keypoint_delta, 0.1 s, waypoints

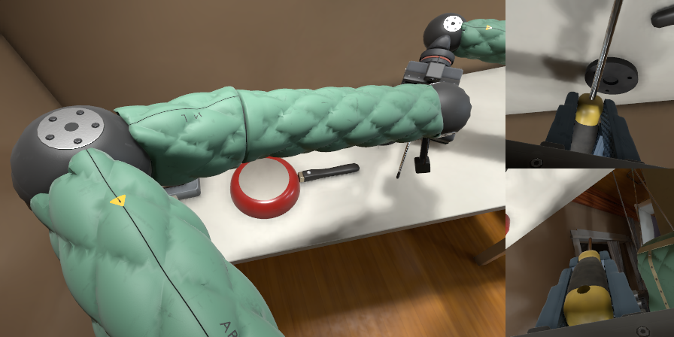R 333 509 484, -38 48 -79, 90 -1 -44, 31. L 317 522 452, 25 82 51, -90 0 45, 25. Base. Camera 716, -8 81 58, 100 10 0

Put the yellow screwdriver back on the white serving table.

R501499499528501487471501514 L501499500519501489475501511 B500500500
